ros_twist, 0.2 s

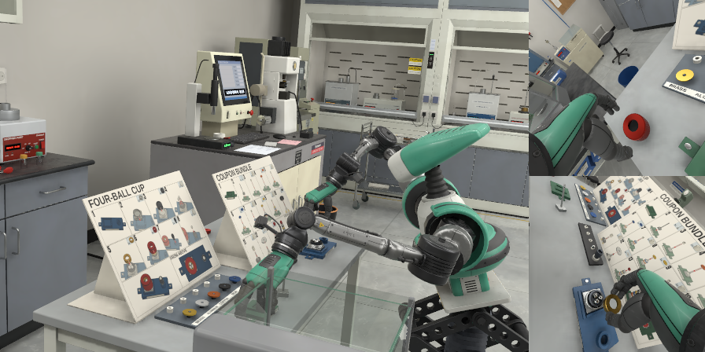R 482 -1 89, 0 1 -100, 87 49 1, 31, tips 15 22 124, 24 68 126, 6 68 125, -10 43 56, -22 42 51. L 570 667 69, -1 1 -100, -58 -81 0, 72, tips 15 -3 125, 24 -90 126, 6 -90 126, -10 -40 66, -22 -39 60. Base. Camera 433 1820 612, 12 -97 -20, -99 -14 7

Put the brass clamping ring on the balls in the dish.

right_twist: {linear: {x: -0.007, y: 0.042, z: -0.033}, angular: {x: 0.00, y: 0.00, z: 0.00}}
right_gripper: {position: 0.016}
right_thumb: {thumb_x: 0.000, thumb_y: 0.000, thumb_z: 0.000}
right_index: {index_x: 0.000, index_y: 0.000, index_z: 0.000}
right_middle: {middle_x: 0.000, middle_y: 0.000, middle_z: 0.000}
right_ring: {ring_x: 0.000, ring_y: 0.000, ring_z: 0.000}
right_little: {little_x: 0.000, little_y: 0.000, little_z: 0.000}
left_twist: {linear: {x: 0.000, y: 0.000, z: 0.000}, angular: {x: 0.00, y: 0.00, z: 0.00}}
left_gripper: {position: 0.072}
left_thumb: {thumb_x: 0.000, thumb_y: 0.000, thumb_z: 0.000}
left_index: {index_x: 0.000, index_y: 0.000, index_z: 0.000}
left_middle: {middle_x: 0.000, middle_y: 0.000, middle_z: 0.000}
left_ring: {ring_x: 0.000, ring_y: 0.000, ring_z: 0.000}
left_little: {little_x: 0.000, little_y: 0.000, little_z: 0.000}
cmd_vel: {linear: {x: 0.000, y: 0.000}, angular: {z: 0.00}}
